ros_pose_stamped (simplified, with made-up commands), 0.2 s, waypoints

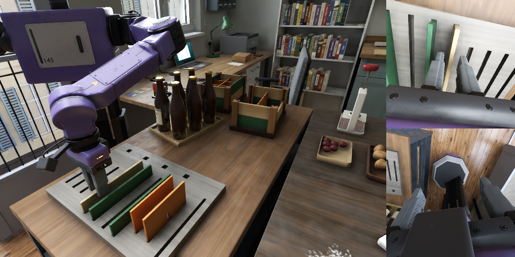R 401 -240 412, 0 0 -100, -35 -94 0, 94. L 584 165 65, 0 0 -100, -67 -74 0, 24. Base. Camera 1026 356 446, -87 9 -48, 13 99 -4
right_pose: {position: {x: 0.4010, y: -0.2403, z: 0.4125}, orientation: {x: -0.984, y: 0.176, z: 0.002, w: 0.001}}
right_gripper: {position: 0.0940}
left_pose: {position: {x: 0.5835, y: 0.1652, z: 0.0648}, orientation: {x: 0.933, y: -0.361, z: -0.001, w: 0.001}}
left_gripper: {position: 0.0240}
base: {forward: 0.0000, left: 0.0000, turn_left: 0.000}

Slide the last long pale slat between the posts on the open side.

right_pose: {position: {x: 0.4013, y: -0.2401, z: 0.4124}, orientation: {x: -0.984, y: 0.176, z: 0.002, w: 0.000}}
left_pose: {position: {x: 0.5839, y: 0.1655, z: 0.0462}, orientation: {x: 0.933, y: -0.360, z: 0.000, w: 0.001}}
